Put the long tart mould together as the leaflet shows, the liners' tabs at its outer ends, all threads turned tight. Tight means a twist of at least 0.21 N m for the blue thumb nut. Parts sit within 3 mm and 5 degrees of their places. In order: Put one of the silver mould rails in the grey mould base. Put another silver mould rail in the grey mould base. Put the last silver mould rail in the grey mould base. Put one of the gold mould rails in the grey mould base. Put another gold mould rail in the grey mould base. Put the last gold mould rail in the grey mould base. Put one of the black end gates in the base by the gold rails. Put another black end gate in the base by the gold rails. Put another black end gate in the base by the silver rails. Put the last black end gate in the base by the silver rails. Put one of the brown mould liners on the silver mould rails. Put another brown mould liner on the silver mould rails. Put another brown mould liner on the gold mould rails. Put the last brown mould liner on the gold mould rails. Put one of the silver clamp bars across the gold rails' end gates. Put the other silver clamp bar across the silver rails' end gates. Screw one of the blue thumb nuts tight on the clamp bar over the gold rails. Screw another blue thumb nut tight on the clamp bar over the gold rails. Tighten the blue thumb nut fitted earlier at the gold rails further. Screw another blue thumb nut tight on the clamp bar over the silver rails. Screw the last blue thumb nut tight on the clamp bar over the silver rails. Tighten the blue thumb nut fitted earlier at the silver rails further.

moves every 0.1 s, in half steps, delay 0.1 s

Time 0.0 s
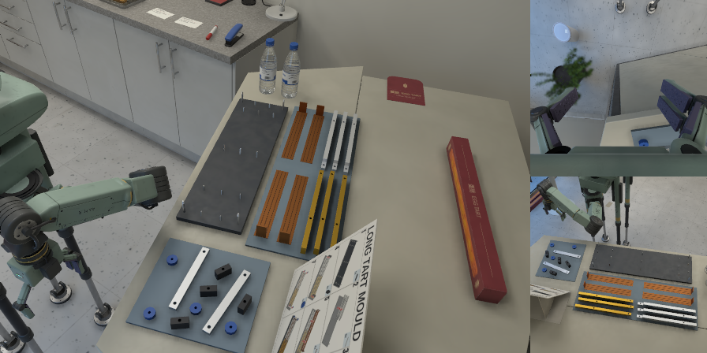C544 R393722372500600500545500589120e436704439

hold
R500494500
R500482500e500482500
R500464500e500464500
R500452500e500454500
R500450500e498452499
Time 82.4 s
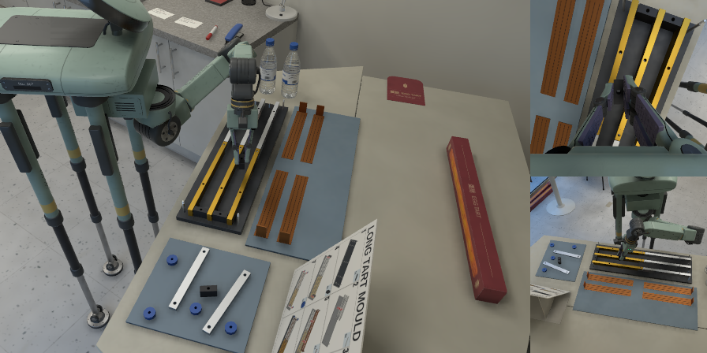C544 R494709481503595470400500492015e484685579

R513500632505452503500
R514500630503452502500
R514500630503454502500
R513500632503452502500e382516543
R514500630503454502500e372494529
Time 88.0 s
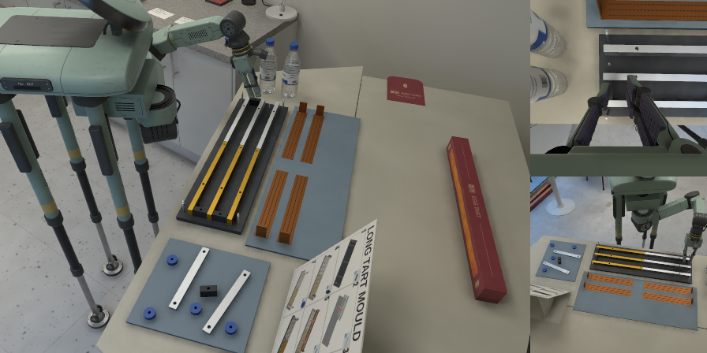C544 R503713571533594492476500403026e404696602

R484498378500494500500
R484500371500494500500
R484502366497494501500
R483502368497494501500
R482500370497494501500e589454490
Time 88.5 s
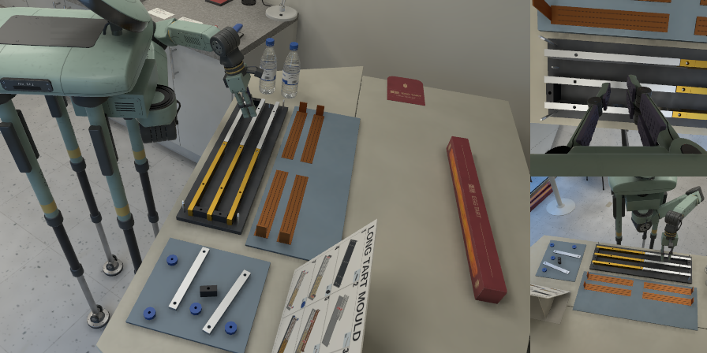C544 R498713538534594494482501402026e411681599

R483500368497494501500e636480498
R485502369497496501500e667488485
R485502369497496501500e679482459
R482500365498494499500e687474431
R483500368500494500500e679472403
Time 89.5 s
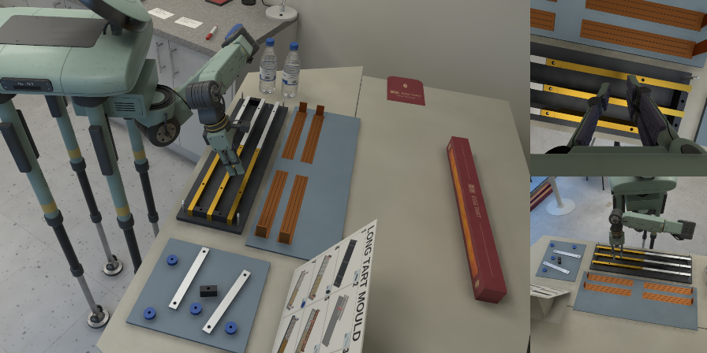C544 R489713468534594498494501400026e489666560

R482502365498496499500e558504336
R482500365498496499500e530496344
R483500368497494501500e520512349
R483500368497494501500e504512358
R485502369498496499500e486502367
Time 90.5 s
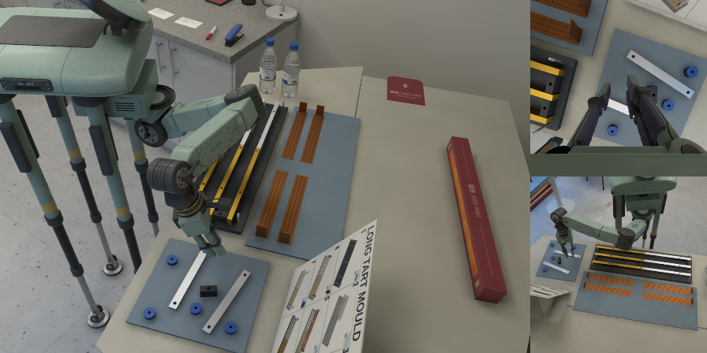C544 R480713397534594503506501400026e496668481

R491514410
R496528445
R500540476496500499500
R503528495
R503512499
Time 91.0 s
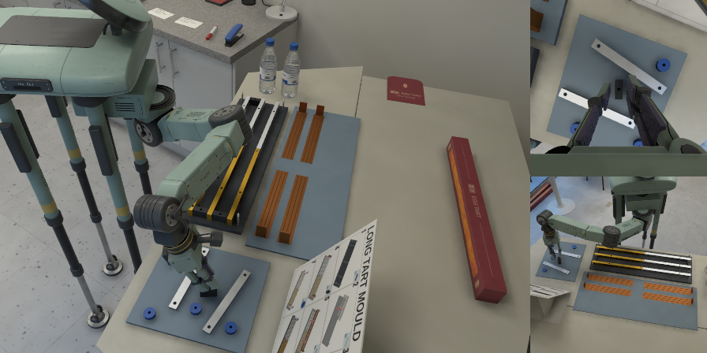C544 R478719381534594503508500400026e487673463

hold
hold
R500516500
R499532502
R500538500
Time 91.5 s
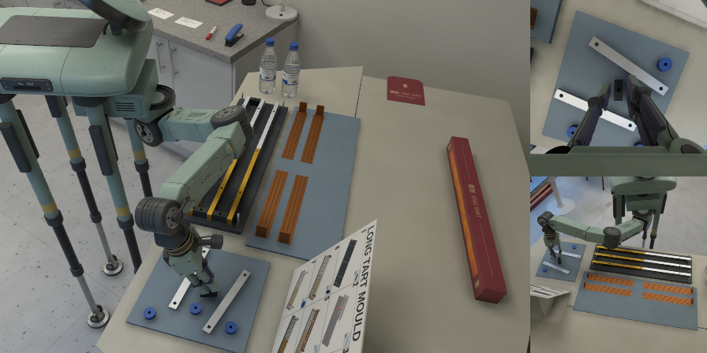C544 R478722381534594502508500400026e488674464

R500530500
R500516500
hold
R500500500
R500500500500500500474
hold
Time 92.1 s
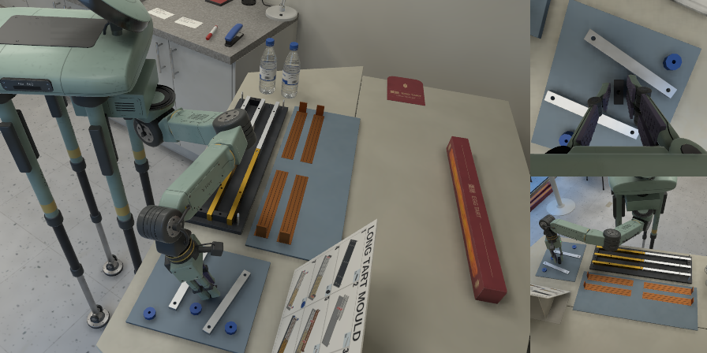C544 R478727381534594502508500400026e489676464

hold
hold
hold
hold
hold
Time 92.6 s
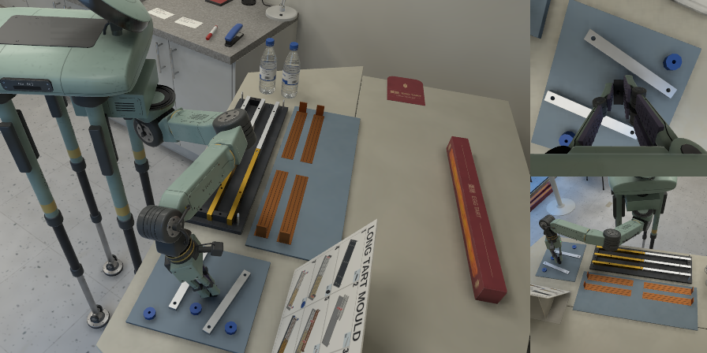C544 R478727381534594502508500400015e489676464

hold
hold
hold
R500478500
R500454500
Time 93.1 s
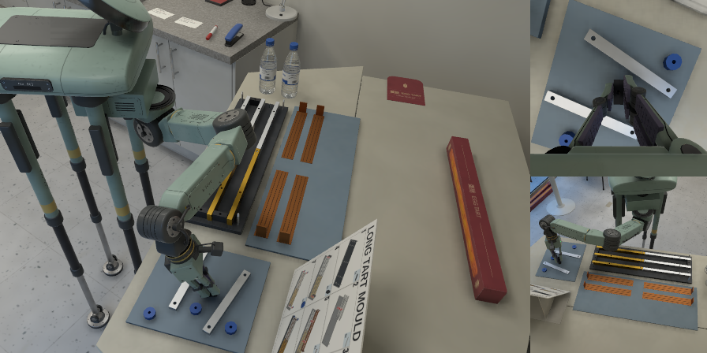C544 R478727381534594502508500400015e489676464

R500432507
R503424517502502501500
R510438546
R516464573500504500500
R523484602499504502500e550486594
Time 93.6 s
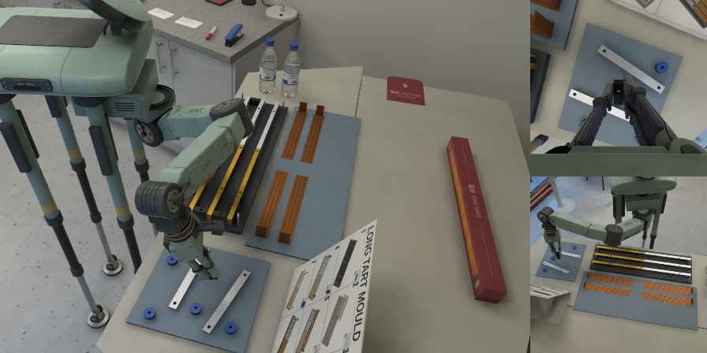C544 R478711385534594502507500400015e488669468

R526496619502506504500e554494609
R527502624502506504500e550498616
R525502628502506504500e544502621
R525500628502504504500e535510623
R526502629503504502500e527516624
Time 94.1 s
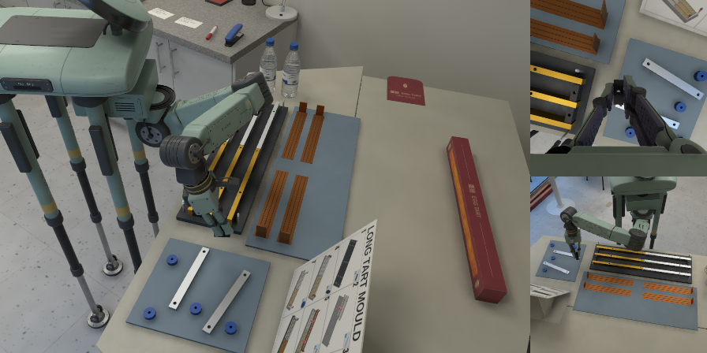C544 R485709415532595499501498400015e501667498

R528502627503506502500e520524624
R526502629502506504500e513532627
R526502626502506504500e505540624
R528502627502506504500e484528634
R527500624502504504500e464518640
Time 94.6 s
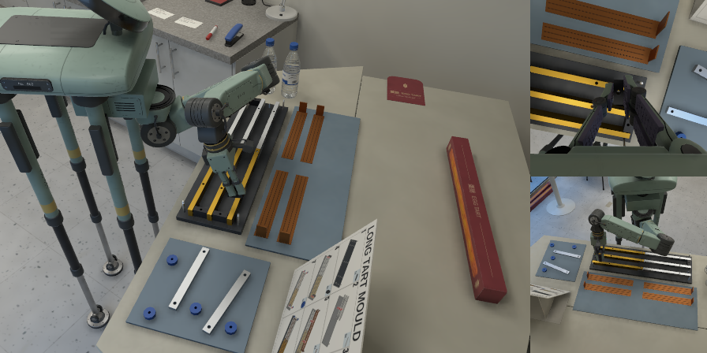C544 R492709450530595497495499400015e506674532

R526500629503504502500e441512648
R525502628503506502500e420508647
R525502628502506504500e403510644
R526500626502506504500e393514630
R526500626502506504500e387522614
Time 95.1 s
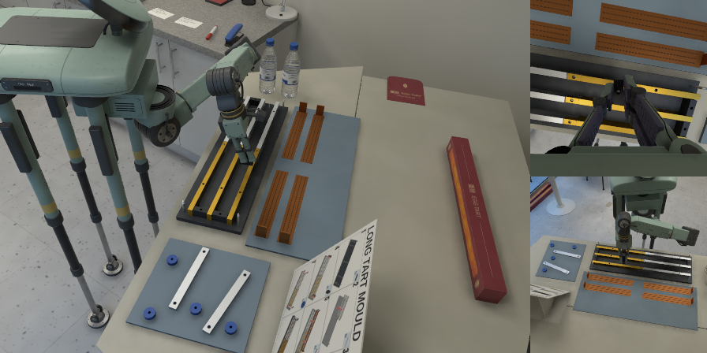C544 R499709483528596497490499401015e488678571

R527500624501506503500e377522600
R526500626501506503500e374520584
R524500625502506501500e373512564
R526500626502504501500e373508549
R528500627502504501500e392514535
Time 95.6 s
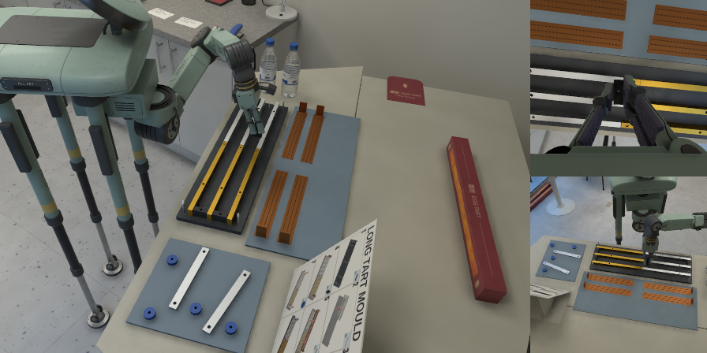C544 R506709517525597495484499401015e456684596

R527500624502506501500e406508521
R528500627503506502500e424512516
R525500623503506502500e432500507
R526500622502506501500e449502504
R524500618502506501500e468510505
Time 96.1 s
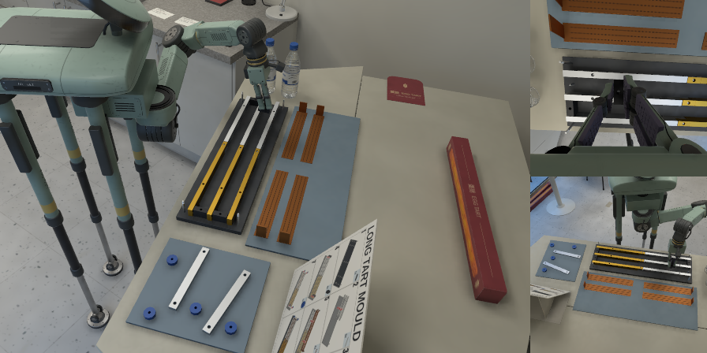C544 R512709550523597494479499402015e432687602

R520508603502504501500e473500501
R518516580502502501500e477494499
R512528547503502499500e487506501
R507538519
R503528502
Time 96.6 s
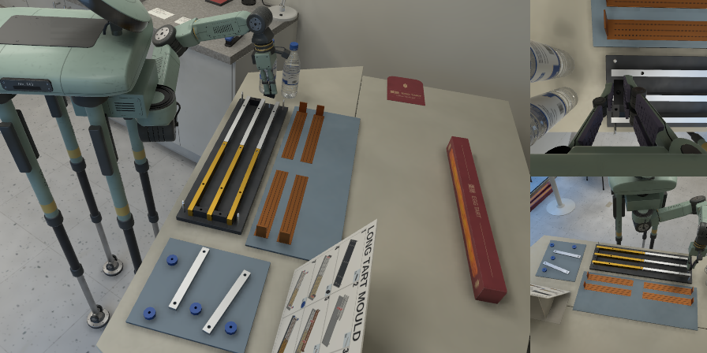C544 R517713575521597493475499403015e424688603

R501510498
hold
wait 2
R501502498
R501506498
R501510498
